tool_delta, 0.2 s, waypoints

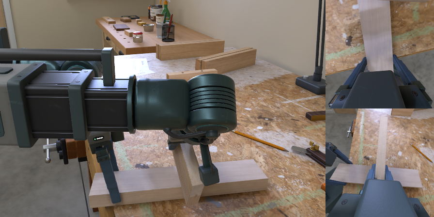R 35 319 571, -12 66 74, 99 0 16, 21. L -95 397 551, 17 98 3, 15 1 -99, 75. Camera 1304, 0 39 92, 100 0 0

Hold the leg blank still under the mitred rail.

R489500510500490500479 L500500500500500500485
